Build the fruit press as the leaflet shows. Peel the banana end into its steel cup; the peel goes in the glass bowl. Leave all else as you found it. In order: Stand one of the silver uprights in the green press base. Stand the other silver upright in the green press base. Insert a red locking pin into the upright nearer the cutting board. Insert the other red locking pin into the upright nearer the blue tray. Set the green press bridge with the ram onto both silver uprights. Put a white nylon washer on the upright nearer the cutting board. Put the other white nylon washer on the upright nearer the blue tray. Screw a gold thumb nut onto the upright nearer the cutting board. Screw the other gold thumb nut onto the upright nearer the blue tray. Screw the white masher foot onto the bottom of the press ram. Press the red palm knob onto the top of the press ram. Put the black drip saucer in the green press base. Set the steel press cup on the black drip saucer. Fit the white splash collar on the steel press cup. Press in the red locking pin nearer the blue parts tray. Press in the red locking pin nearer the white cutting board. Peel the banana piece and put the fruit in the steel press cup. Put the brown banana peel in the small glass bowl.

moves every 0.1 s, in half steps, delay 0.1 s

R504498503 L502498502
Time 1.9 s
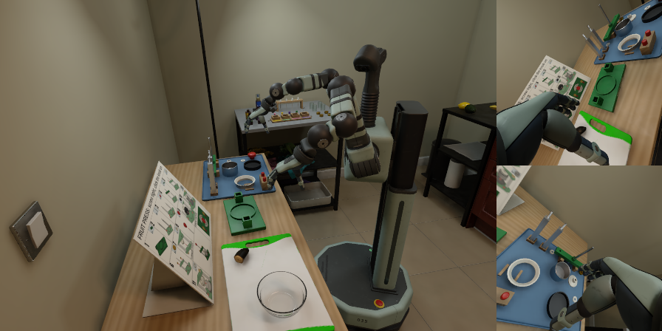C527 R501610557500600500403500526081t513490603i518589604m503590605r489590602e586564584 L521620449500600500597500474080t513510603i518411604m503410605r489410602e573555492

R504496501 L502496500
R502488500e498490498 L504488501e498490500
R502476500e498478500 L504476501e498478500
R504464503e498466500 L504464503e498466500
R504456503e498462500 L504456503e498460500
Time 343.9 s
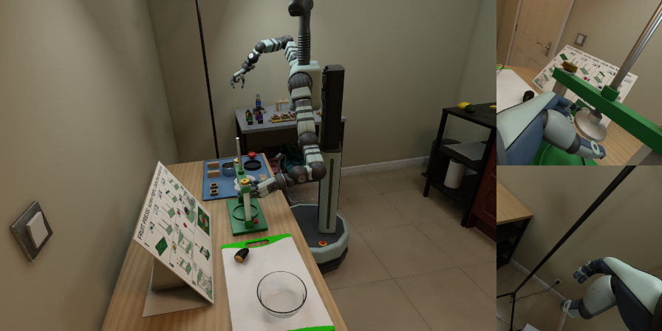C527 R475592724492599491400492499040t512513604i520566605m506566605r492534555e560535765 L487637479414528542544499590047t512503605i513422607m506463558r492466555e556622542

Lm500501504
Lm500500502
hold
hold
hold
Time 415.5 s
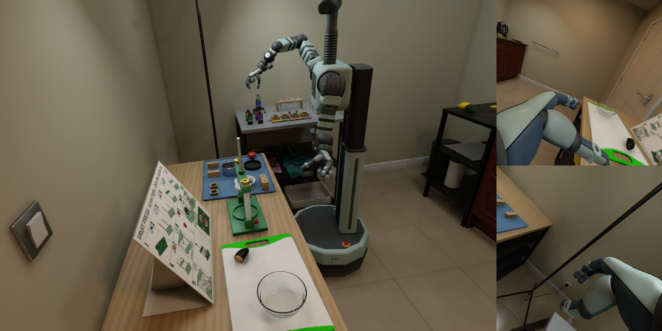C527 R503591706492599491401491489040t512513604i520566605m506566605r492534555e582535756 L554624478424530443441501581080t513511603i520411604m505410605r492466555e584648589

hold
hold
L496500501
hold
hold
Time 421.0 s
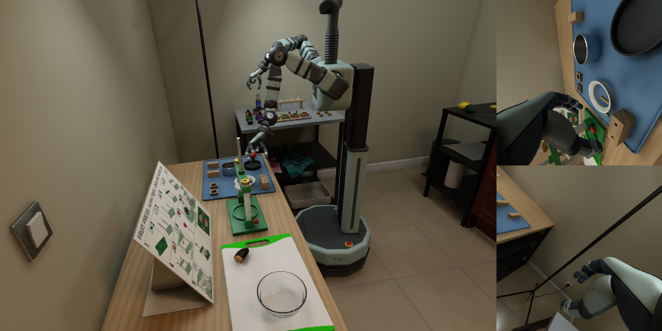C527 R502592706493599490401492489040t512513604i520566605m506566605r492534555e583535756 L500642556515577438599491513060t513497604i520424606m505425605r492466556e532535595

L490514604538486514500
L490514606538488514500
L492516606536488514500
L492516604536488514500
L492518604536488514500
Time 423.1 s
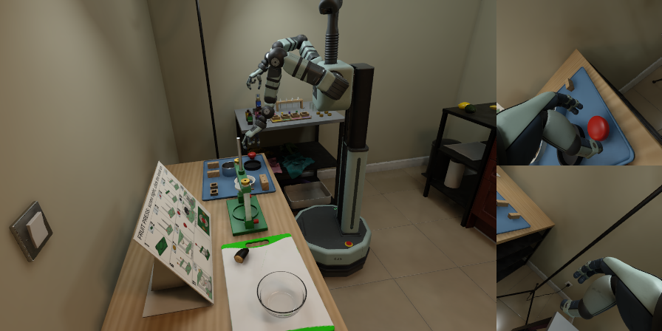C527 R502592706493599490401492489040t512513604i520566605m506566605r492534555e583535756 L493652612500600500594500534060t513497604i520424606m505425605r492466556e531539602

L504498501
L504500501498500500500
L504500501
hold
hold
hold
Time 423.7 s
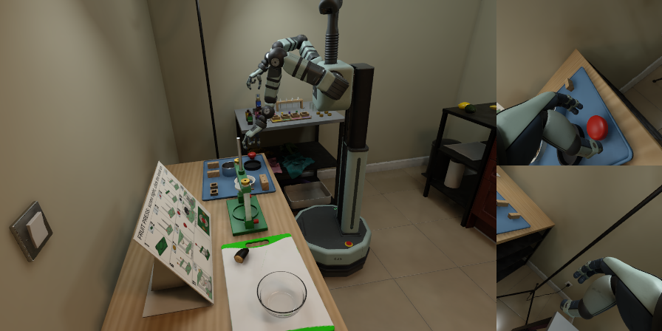C527 R502592706493599490401492489040t512513604i520566605m506566605r492534555e583535756 L494652612500600499594500534060t513497604i520424606m505425605r492466556e531539603

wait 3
L498518490502500500500
L495536481
L494542483
L497534493
L500530500
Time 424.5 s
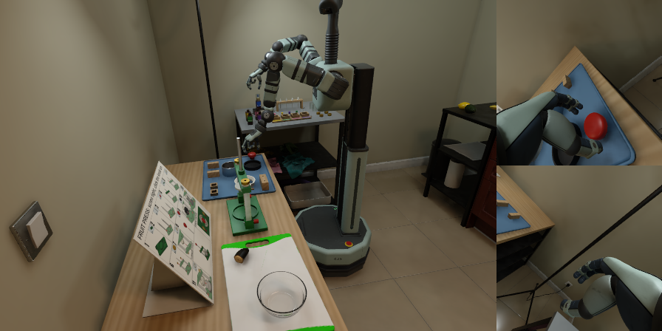C527 R501592706493599490401492489040t512513604i520566605m506566605r492534555e583535756 L493659609500600500594500534060t513497604i520424606m505425605r492466556e528546602

L502526500
L504518499
hold
hold
hold
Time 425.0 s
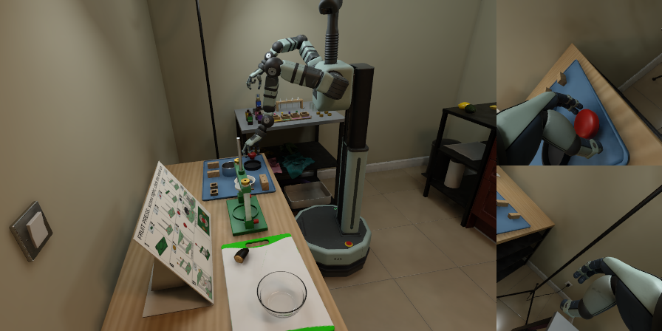C527 R502592706493599490401492489040t512513604i520566605m506566605r492534555e583535756 L493663610500600500594500534060t513497604i520424606m505425605r492466556e527549603

Lt500496500i500502500m500504500
Lt500495500i500504500m500505500
Lt500495500m500505500
Lt500495500i500504500m500505500
Lt500495500i500504500m500505500
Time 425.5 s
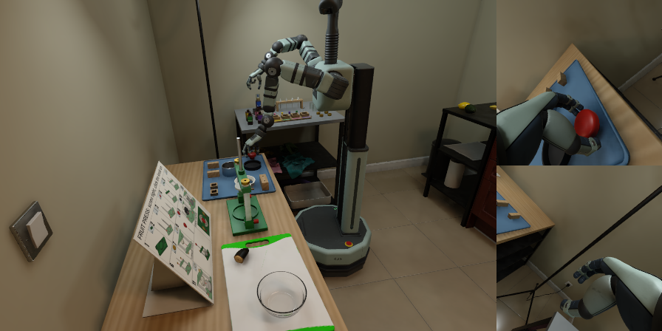C527 R502592706493599490401492489040t512513604i520566605m506566605r492534555e583535756 L493663610500600500594500534050t513492604i519428606m505430605r492466556e527549603

Li500504500m500505500
Lt500496500i500504500m500505500
Lt500496500i500505500m500505500
Lt499500500i500505500m500502500
Lt500501500i500505500m500499500
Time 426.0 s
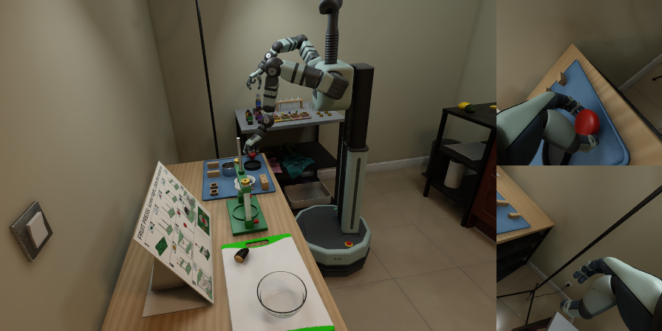C527 R502592706493599490401492489040t512513604i520566605m506566605r492534555e583535756 L493663610500600500594500534040t512489605i520435606m505436605r492466556e527549603

Lt500499500i500501500m500501500
Lt501486498i500505499m500507498r500500498
Lt502473494i499510497m500512496
Lt503472493i499513497m500513496r500500497
hold
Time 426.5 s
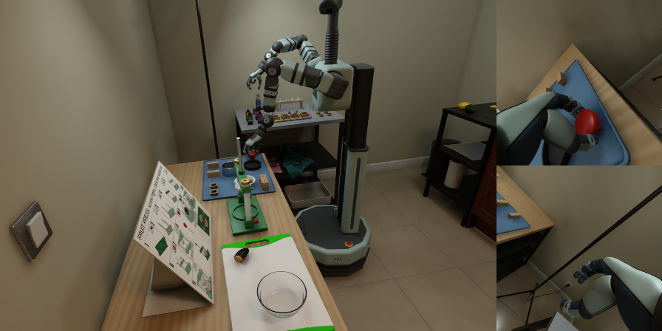C527 R502592706493599490401492489040t512513604i520566605m506566605r492534555e583535756 L493663610500600500594500534036t513486604i520436605m505437605r492466553e527549603

Lt502472492i499515497m500514496r500500498
Lr500500498
Lt502471492r500500498
Lt503471491m499515495r500500498
L502494498t503470491i498516497r500500498
L502482498t503469490r500500498
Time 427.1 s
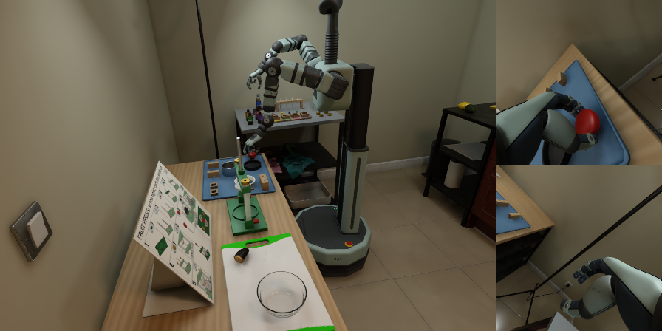C527 R502592706493599490401492489040t512513604i520566605m506566605r492534555e583535756 L493663610500600500594500534036t513486604i521436605m505437605r492466550e527549603

L503466496i498517496r500499498
L503452494
L501442478
L498438449500498500500r500499499
L496438420
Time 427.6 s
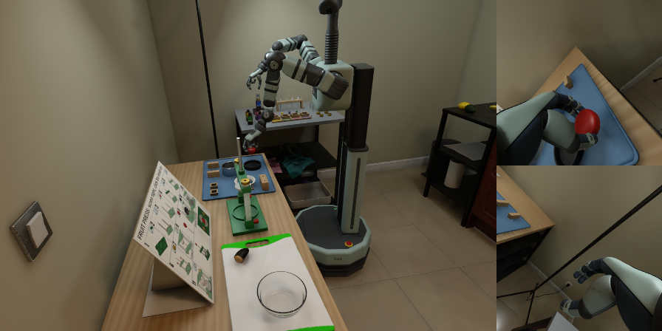C527 R502592706493599490401492489040t512513604i520566605m506566605r492534555e583535756 L492651605500600500594500534036t513485604i520436605m504438605r492465548e531538597

L494440406
L494442404502498500500
L494444404
L496442404
L496442406
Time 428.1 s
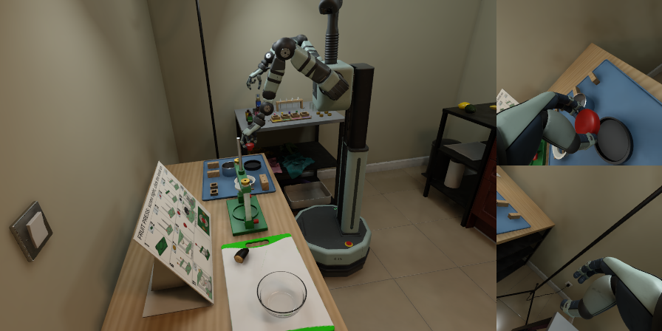C527 R502592706493599490401492489040t512513604i520566605m506566605r492534555e583536756 L491638583500600501593500536036t513485604i520436605m504437605r492464547e542525574

L494442406500498500500
L492442404
L494442404500498500500
L496442406
L496442406498498500500e554494450
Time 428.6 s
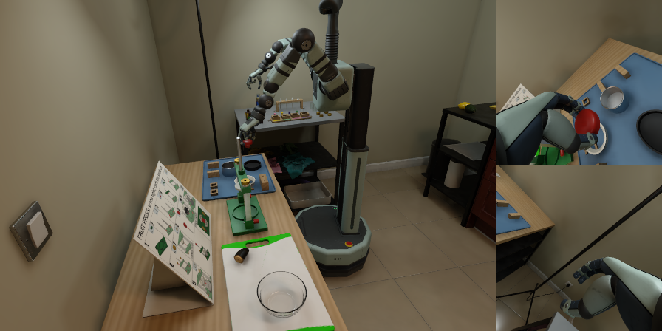C527 R502592706493599490401492489040t512513604i520566605m506566605r492534555e583536756 L489623559500600501593499537036t513485604i520436605m504437605r492464547e558519557

L494442406e549498455
L494442406500498500500e544498466
L494442404
L496442406500498500500
L496442406
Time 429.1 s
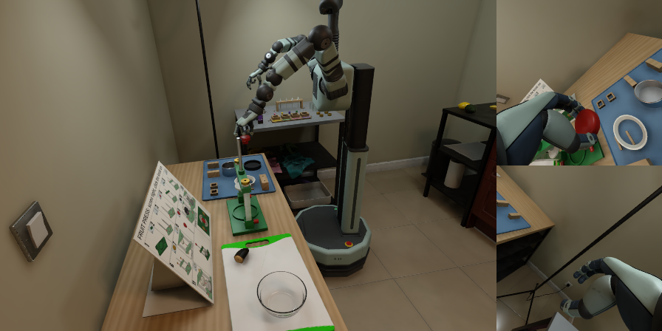C527 R502592706493599490401492489040t512513604i520566605m506566605r492534555e583536756 L488609534501600501593499538036t513485604i520436605m504438605r492464547e570518548

L496442408500498502500
L496442408500498502500
L496442408
L496442406498498500500
L494442408498498500500
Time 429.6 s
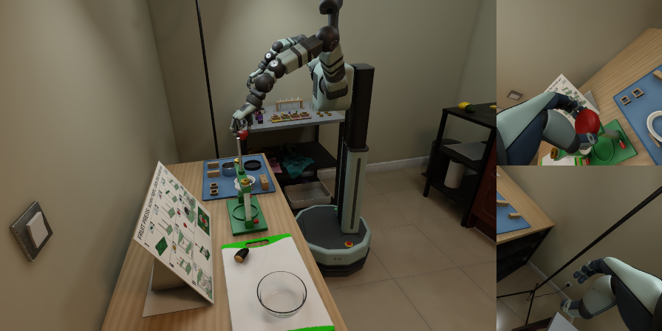C527 R502592706493599490401492489040t512513604i520566605m506566605r492534555e583536756 L486594510500600501592499539036t513485604i520436605m504438605r492464547e572520544

L493444410
L496442408500498500500
L496442406
L497454417
L497478439500498502500
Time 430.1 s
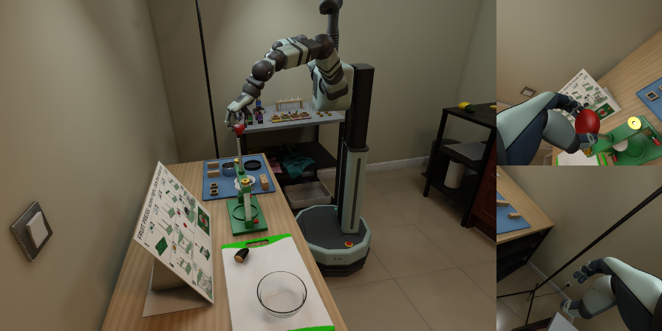C527 R502592706493599490401492489040t512513604i520566605m506566605r492534555e583536756 L484580485501600501591499541036t513485604i520436605m504438605r492464547e563529539

L498496461
hold
hold
L503494505498500500500
hold
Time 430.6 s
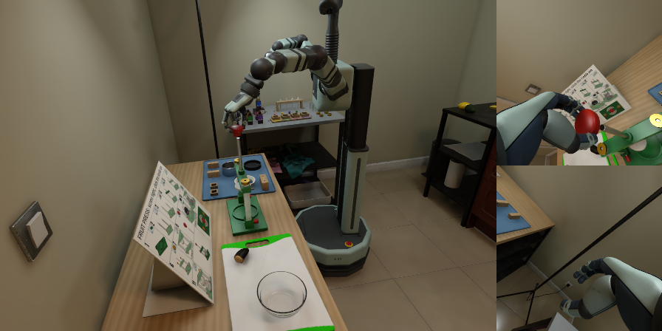C527 R502592706493599491401492489040t512513604i520566605m506566605r492534555e583536756 L484579478500600501591499541036t513485604i520436605m504438605r492464547e560534537

L504498503
hold
Lt504469490i497517495m501515495
hold
hold
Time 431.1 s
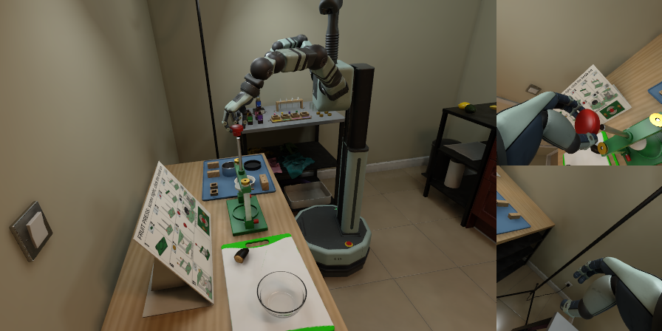C527 R502592706493599491401492489040t512513604i520566605m506566605r492534555e583536756 L484579478501600501591499541036t513486604i520436605m505438605r492464547e560534537

hold
hold
L503496505
L505496507
hold
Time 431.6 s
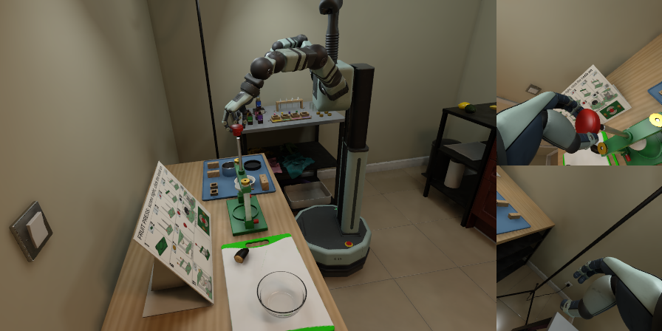C527 R502592706493599491401492489040t512513604i520566605m506566605r492534555e583536756 L484579479501600501591499541036t514486604i519436605m506438605r492464547e561533538

hold
hold
hold
L503506507t504457481i498523493m499521492
L505514509t505454478i498526492m499523491
L507514507t505452476i498528491m499525490
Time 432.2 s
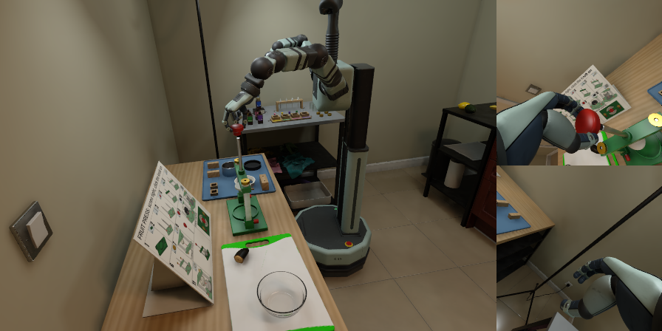C527 R502592706493599491401492489040t512513604i520566605m506566605r492534555e583536756 L484580479501600501591499541035t514485604i519436605m505438605r492464547e562532538

L505510505
L504508503m498526489
L502506502t506452475
L502506502
L504508503
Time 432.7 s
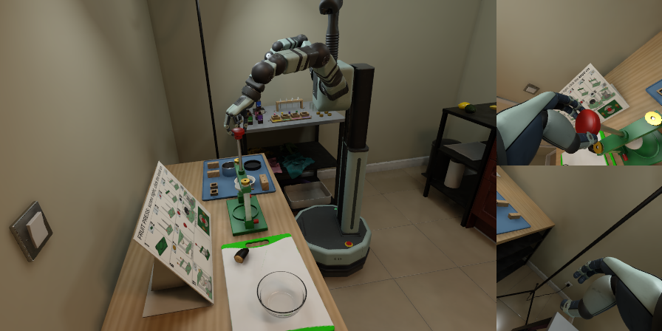C527 R502592706493599490401492489040t512513604i520566605m506566605r492534555e583536756 L484583480501600501591499541034t513485604i520437605m500440605r492464547e562532537

L504510503
L504508503
L504508503
L504508503
Li497529490m505523489
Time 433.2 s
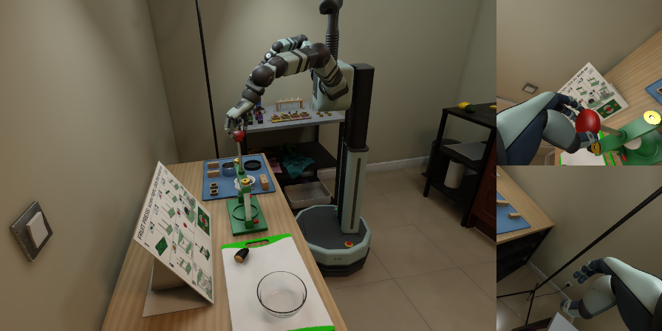C527 R502592706493599490401492489040t512513604i520566605m506566605r492534555e583536756 L485585480500600500591499541033t514485604i520437605m499441605r492464547e563533537

hold
Lt504453475
Li490528489m497523489
Lt511453476i488528489
hold
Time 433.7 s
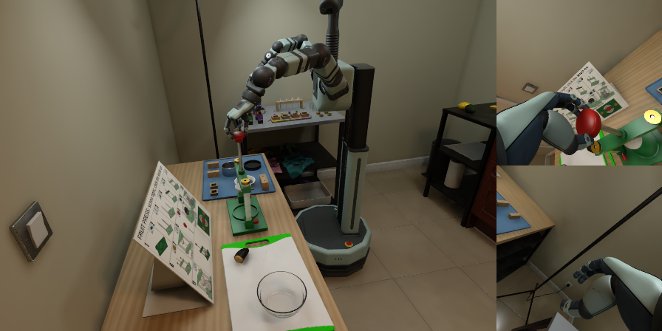C527 R502592706493599491401492489040t512513604i520566605m506566605r492534555e583536756 L484586480501600500591499541031t503483603i528441605m508438606r492464547e563533537

L504502501t518454476m497526488
Lt519453475i490527488
L502506498
L502526500
L502546502t507453475i499530490m506521489
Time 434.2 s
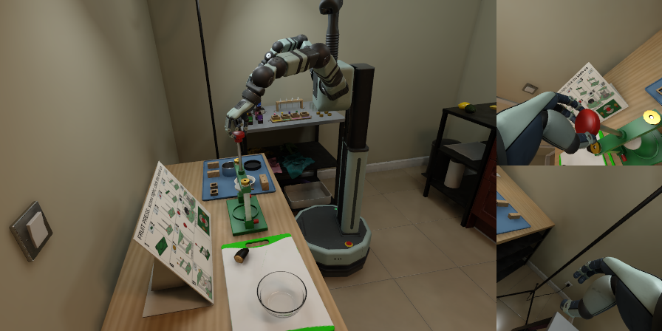C527 R502592706493599490401492489040t512513604i520566605m506566605r492534555e583536756 L485586480500600500591500541032t518484604i516435605m498444604r492464547e563533536

L501558504
L501560504t496456477i501532489
L501562506
L501562506t493456477i501533489
L501562506t492456477i506530491
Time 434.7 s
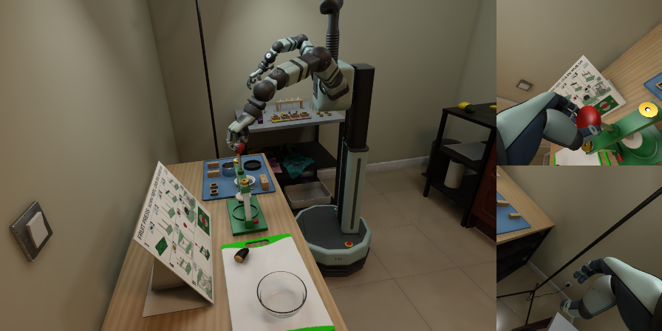C527 R502592706493599490401492489040t512513604i520566605m506566605r492534555e582536756 L485600479500600500591500542029t525482604i511435605m500445604r492464547e562537534

L501564506
L499556506t491456477i504531490
L501548506t493455477i499533489
L501540506
L503536505i492531488
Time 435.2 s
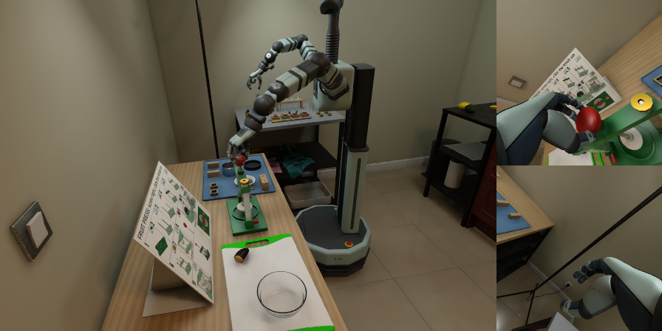C527 R502592706493599490401492489040t512513604i520566605m506566605r492534555e582535756 L485610480500600500591500542029t505482603i528439605m501442605r492464547e561541532

L504528503t516457479i488528488
L506520503502500498500t524461482i487525488m502522490
Lt523471485i490520492m502519492
Lt515487495i498515494m500515494
Li500513496m499516494
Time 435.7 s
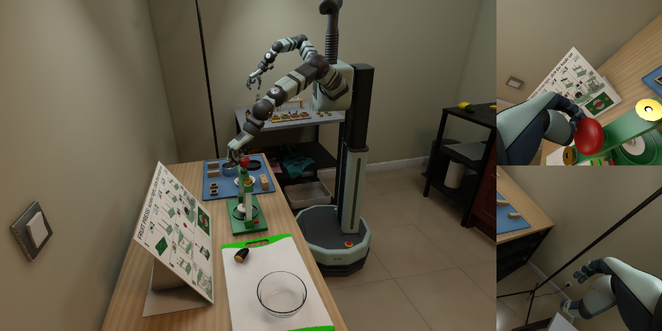C527 R501592706493599491401492489040t512513604i520566605m506566605r492534555e583536756 L482612480499600500591501541000t502449591i515457600m505454601r492464547e561542532

L520514503t514488493i501513495m499517492
L518520501t515486491i499514494m498518490
L516524498t515485490i498515493m499519489
L514528498m498519489
L514526500t514486491i497517491m497520488
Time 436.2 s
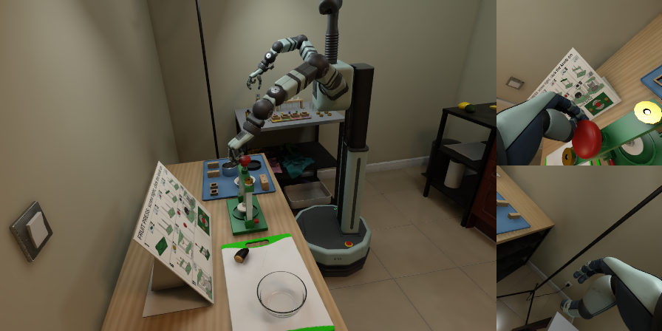C527 R502592706493599490401492489040t512513604i520566605m506566605r492534555e583536756 L483612480499600500591501541000t503447592i519459603m506454603r492464547e561542532

L516526500m497522487
L518526501t514486491i496518490
L520528499t514486490
L520528499t514486490i496518490m497523486
L518528499t514486490
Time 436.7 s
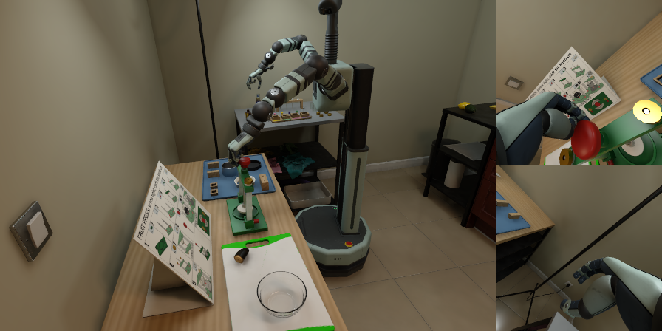C527 R502592706493599490401492489040t512513604i520566605m506566605r492534555e583536756 L483614480499600500591501541000t503445592i517466600m506454604r492464547e561543531

L516526500i498508495
L514526500503498496500t514485489m497524485
L514526500m496525485
L514526498t515485488i500502499
L516528498m496526484
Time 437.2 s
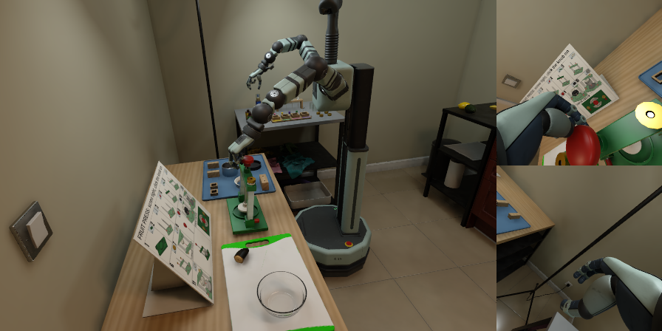C527 R501592706493599490401492489040t512513604i520566605m506566605r492534555e583536756 L483616480501600500591499542000t503444592i515475595m507454605r492464547e560544531

L516528498
L516528500t514485487i499502499
hold
Lt515484487
hold
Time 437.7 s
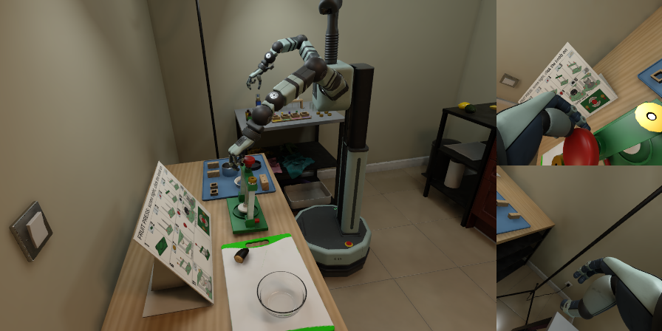C527 R502592706493599490401492489040t512513604i520566605m506566605r492534555e583536756 L483617480501600500591499542000t503444593i515475595m507454605r492464547e559544531

L504498499500500500500t514485487m496525484
Lm496524484
Lt514486487
L514520500t514487487m497523484
Lm497522484
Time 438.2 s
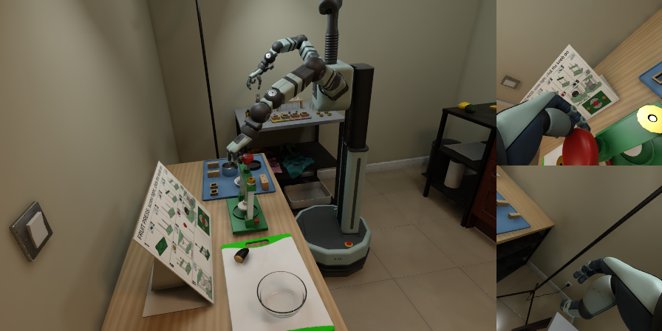C527 R502592706493599490401492489040t512513604i520566605m506566605r492534555e583536756 L482615480502600500591498541000t502445592i515476595m506455604r492464547e558544532

L512518500t513493493i501498502m498518488r500499498
L508518499t512499498i502495504m499514491
L502518498t511505503i502492506m500509495
L501518496t511511506i502491505m501505497r499499498
L501518496t510518510i502490505m501500500
L502518498t507522511i503491504m499498501r499500500
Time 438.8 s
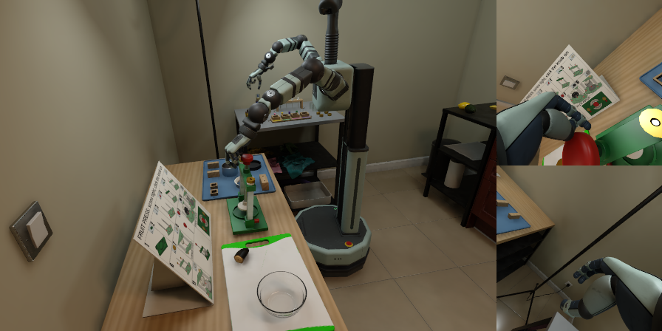C527 R501592706493599490401492489040t512513604i520566605m506566605r492534555e583536756 L480615480502600500591498541000t504448593i517467601m508455604r491463545e556546533

L502516498t507521510r500501503
L502514498t508520508m500498500r501501504
L502516498m500498500r501501504
L500516498m500498501r500501503
Lt508517506
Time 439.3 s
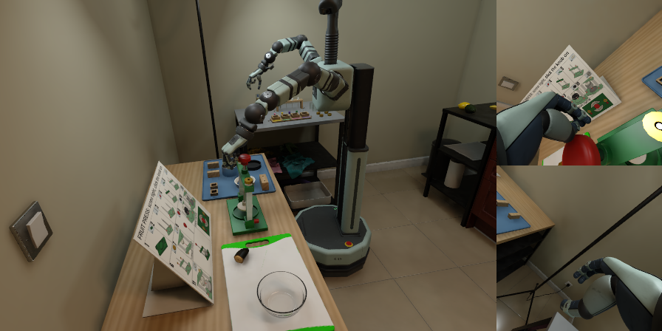C527 R502592706493599490401492489040t512513604i520566605m506566605r492534555e583536756 L477615479502600500591498541000t503453595i520459605m507455604r492465549e553549533

L508514499
Lr500500501
hold
hold
Lm501496502
hold
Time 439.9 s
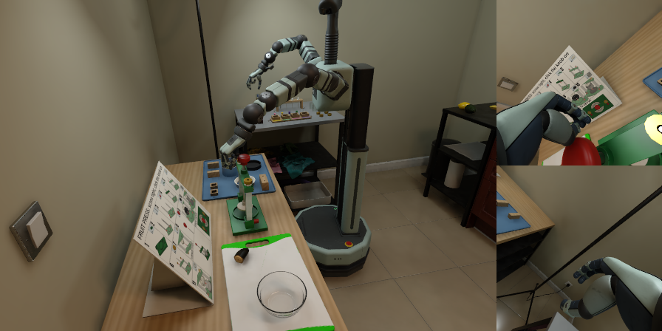C527 R502592706493599490401492489040t512513604i520566605m506566605r492534555e583536756 L476615479502600500591498541000t503455595i520459605m507457605r491465551e553549533

hold
L510506500
L508498499t505502500i499503498m499504498
L507492497t505482490i496512494m497513492
L509494497t507470477i494519488m496521485r500500499
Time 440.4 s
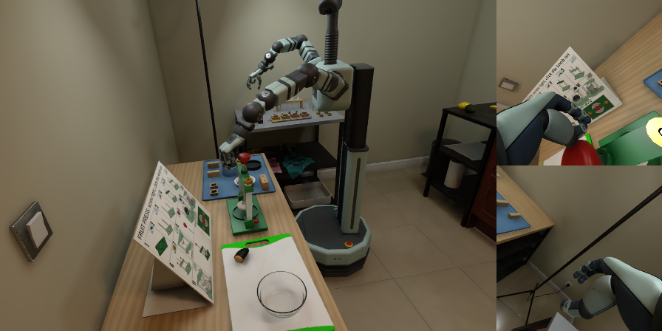C527 R501592706493599490401492489040t512513604i520566605m506566605r492534555e583536756 L476613479502600500591498541000t510462599i519461604m507454606r491465551e552549534

L509494497t505477483i495514492m497516489r500500498
L507490495t504485490i498505497m497514492
L505488495t503497498i501498501m500512494r500499498
L503488494t502506505i502494503m503507497r500499498
L503486494t499514508i503493503m503499501r500499498
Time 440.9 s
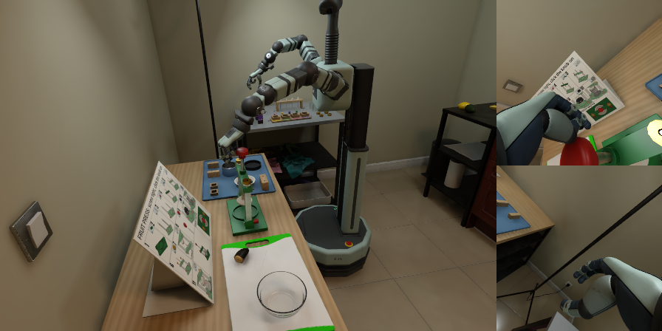C527 R502592706493599490401492489040t512513604i520566605m506566605r492534555e583536756 L475608479502600500591498542000t514451593i518466601m506458604r491464548e552548535

L501482496t495518509i503492502m500497502r500499498
L501478496t495518509r500500501
L501478496i503492502r500501502
L501476496i504492502r500501503
L500476498r500501502
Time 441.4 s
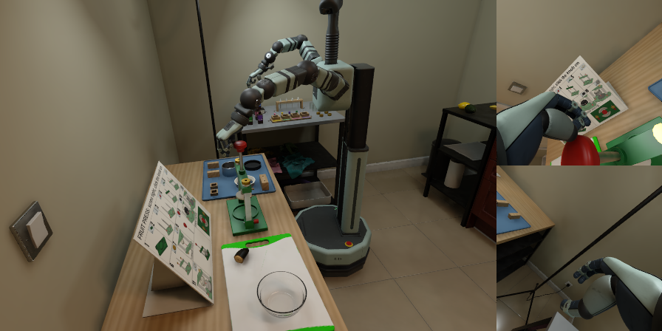C527 R502592706493599490401492489040t512513604i520566605m506566605r492534555e583536756 L474601479502600500591498542000t514452596i519464600m506456605r491464548e551547536

L500476498t495517507i504493503
L500474498r500501501
L500472498t494516506i504494504r500500501
L502472500
L502474500m500498501
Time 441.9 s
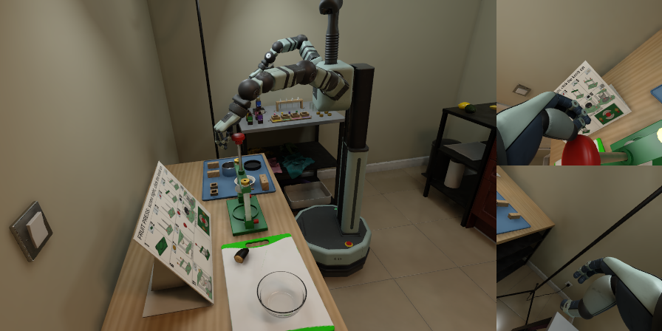C527 R502592706493599490401492489040t512513604i520566605m506566605r492534555e583536756 L473593478501600500591499542000t514454597i522460602m506457605r491465550e550547537

L502474500
L502474502
L503472505t494520505i501497501m501494503r500501505
L507464505t494514504i501499501
L512452504t498506502i500500501m500499501
